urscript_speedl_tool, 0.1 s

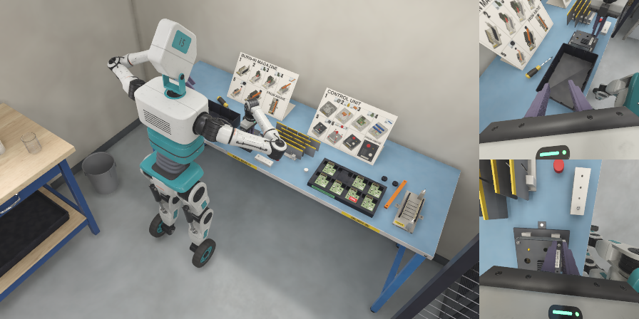R 111 1442 1457, 0 100 0, -63 0 -78, 13. L -223 1254 1695, 58 82 0, 0 0 -100, 48. Base. Camera 1505, 3 74 67, 100 -4 0

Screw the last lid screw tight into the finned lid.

speedl(in_tool([0.051, 0.021, -0.093, -0.02, 0.00, -1.31]), a=5) # right
rq_move(230) # right
speedl(in_tool([0.000, 0.000, 0.000, 0.00, 0.00, 0.00]), a=5) # left
rq_move(160) # left
set_base([0.000, 0.000, 0.00])
